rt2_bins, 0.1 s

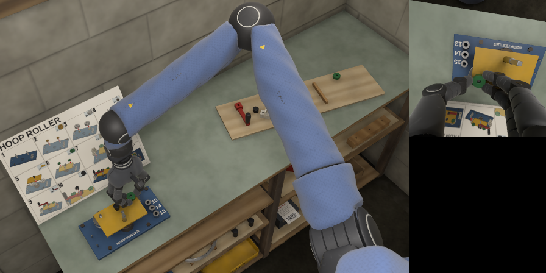R 609 -585 84, 0 0 -100, 79 61 0, 18, tips 0 -22 177, 15 19 178, -15 20 178. Base. Camera 376 228 1407, 0 -62 -79, -100 2 -2

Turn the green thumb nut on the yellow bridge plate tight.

0 128 128 128 128 128 92 249 128 128 128 128 128 128 128 128 128 128 128 128
